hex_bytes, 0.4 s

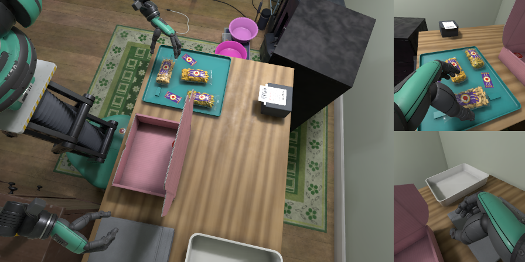R -236 659 -52, 62 71 34, 48 -1 -88, 34, tips 15 22 125, 21 71 125, 4 71 125, -12 72 122, -28 74 109. L -127 756 615, -12 79 -60, -98 1 20, 92, tips 15 7 124, 21 -100 125, 4 -100 125, -12 -100 121, -28 -100 104. Base. Camera 1703, 2 95 33, 100 -2 0

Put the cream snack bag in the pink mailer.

800800800800800800A3D8008008008008008008008008008008008008008008007C07FD8818037F47F115D8017D38078008127F980080C80080081A8007FF7FF7FD800800800
